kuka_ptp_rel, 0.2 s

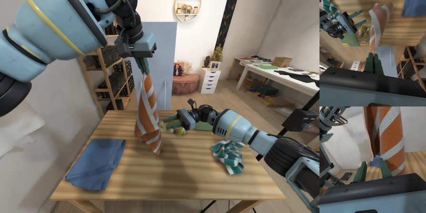R joints 81 33 -71 70 -26 68 -91, 529 -60 554, -21 97 -11, 98 21 0, 36. L joints 126 14 -72 74 -92 95 -141, 560 29 803, 40 -20 -90, 39 92 -3, 3. Torso joints 480. Base. Head -3 34. Camera 149 -4 920, 82 -4 -57, -5 -100 0

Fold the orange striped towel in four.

R: PTP_REL {A1 0.01, A2 -0.05, A3 -0.01, A4 -0.07, A5 -0.01, A6 0.02, A7 0.00}
L: PTP_REL {A1 -0.02, A2 0.02, A3 0.00, A4 -0.03, A5 0.00, A6 -0.01, A7 -0.05}
L: GRIP(0.0)
